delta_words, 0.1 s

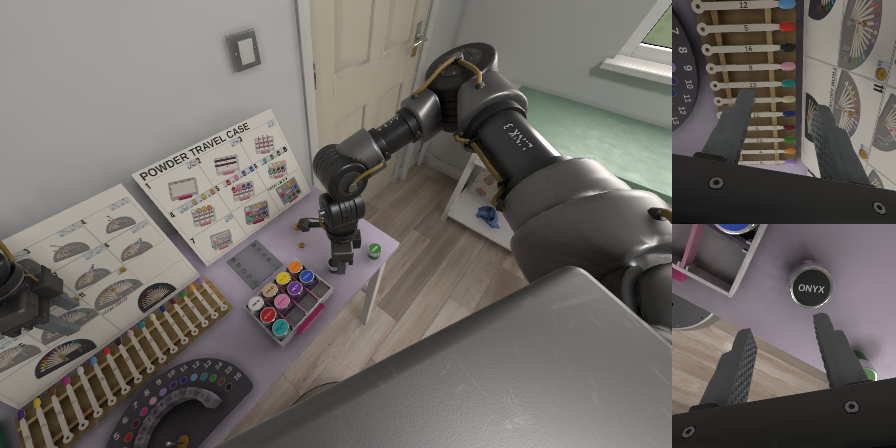R 11 587 343, 0 100 0, -6 0 100, 46. L -506 496 169, 0 100 0, -54 0 84, 46. Base. Camera 677, 0 78 62, 100 0 0

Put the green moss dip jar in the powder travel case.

R right 51 down 9 away 39 tipaway 0 L right 0 B500500500
